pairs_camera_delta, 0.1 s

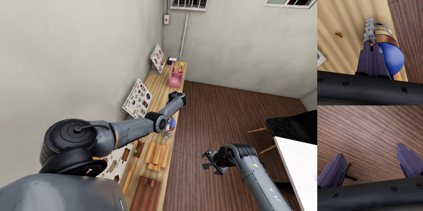R 315 357 648, 0 59 81, -50 -70 51, 94. L 114 56 966, -1 59 81, 68 60 -43, 3. Base. Head 60 54. Camera 1048, 0 -59 -81

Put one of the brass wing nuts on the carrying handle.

R: position x=+0 y=+0 z=+0 | L: position x=+0 y=+0 z=+1 rotation rx=+0.0 ry=+0.8 rz=+0.7 grip=-3 | base forward=+0 left=+0 turn_left=+0.0 | head pan=-0.1 tilt=+0.0
